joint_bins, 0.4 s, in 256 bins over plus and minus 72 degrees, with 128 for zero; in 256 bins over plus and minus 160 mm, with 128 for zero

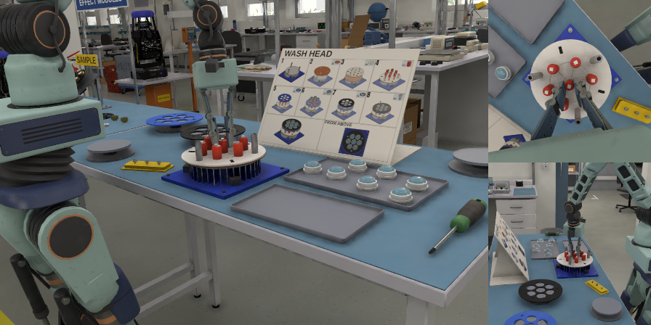R joints -13 34 -42 128 25 29 74, 349 -188 92, -9 -15 -98, -87 50 0, 20. Torso joints 439. Base. Camera -379 -1000 371, 67 68 -30, 70 -71 -6

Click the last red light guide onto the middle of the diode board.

126 126 126 129 126 130 129 0 129 128 128 128
